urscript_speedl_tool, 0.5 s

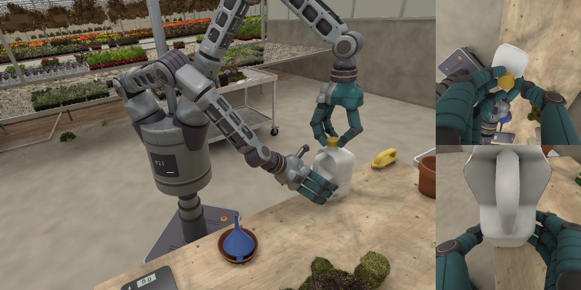R 363 702 849, 76 62 22, 28 -1 -96, 109, tips 0 -70 232, 37 68 234, 0 67 235, -37 64 235. L 414 495 859, 0 100 -1, 58 -1 -81, 41, tips 0 30 232, 37 -17 231, 0 -39 235, -37 -17 232. Camera 784, -5 49 87, 100 10 0

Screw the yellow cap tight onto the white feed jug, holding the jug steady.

speedl(in_tool([0.000, 0.000, 0.001, 0.00, 0.00, 0.00]), a=5) # right
rq_move(135) # right
set_thumb([0.000, 0.000, 0.000]) # right
set_index([0.000, 0.000, 0.000]) # right
set_middle([0.000, 0.000, 0.000]) # right
set_ring([0.000, 0.000, 0.000]) # right
speedl(in_tool([0.000, -0.001, 0.006, 0.00, 0.00, -0.06]), a=5) # left
rq_move(223) # left
set_thumb([0.000, 0.000, 0.000]) # left
set_index([0.000, 0.000, 0.000]) # left
set_middle([0.000, 0.000, 0.000]) # left
set_ring([0.000, 0.000, 0.000]) # left
